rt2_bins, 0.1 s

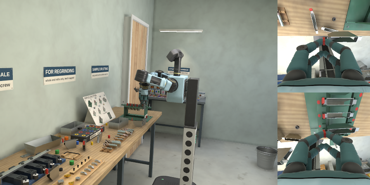R 405 -124 208, 0 -12 -99, 1 -99 12, 0, tips 19 -5 130, 19 10 131, -19 5 130, -19 -5 129. L 319 97 224, 0 -10 -100, 4 -99 10, 0, tips 19 8 130, 19 -7 131, -19 -6 130, -19 4 130. Base. Camera -247 2139 623, 29 -95 -14, -95 -30 5

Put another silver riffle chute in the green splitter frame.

0 128 127 121 128 128 128 255 128 128 128 128 128 128 128 128 128 128 128 128 128 128 128 128 128 128 254 128 128 128 128 128 128 128 128 128 128 128 128 128 128 128
